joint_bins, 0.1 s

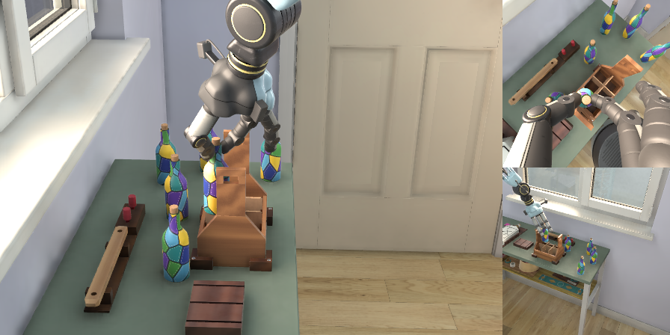R joints -29 43 -42 117 28 12 112, 715 -141 217, 28 -36 -89, -75 -66 3, 12, tips 0 -19 175, 30 95 176, 0 16 177, -30 94 177. Torso joints 582. Base. Camera 605 906 670, 5 -90 -42, -100 -5 1

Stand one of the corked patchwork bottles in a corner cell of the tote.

128 129 129 128 129 127 128 0 128 128 128 128 128 128 128 128 128 128 128 128 128 128 128 128
